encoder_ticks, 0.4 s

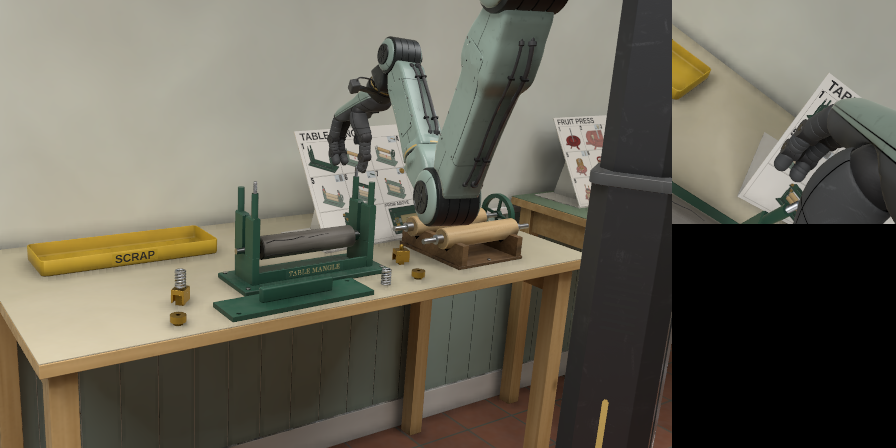R joints 46 21 115 9 -100 -11, 508 -368 240, 0 -1 -100, 86 -50 0, 63, tips 20 15 148, 31 97 150, 8 98 150, -13 48 80. Torso joints 662. Base. Camera -210 1130 558, 43 -86 -27, -89 -46 5
2571,2290,3353,2154,915,1921,63,20,15,148,31,97,150,8,98,150,-13,48,80,662,0,0,2048

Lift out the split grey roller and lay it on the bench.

2443,2242,3392,2080,929,2012,63,20,15,148,31,97,150,8,98,150,-13,49,80,661,0,0,2048
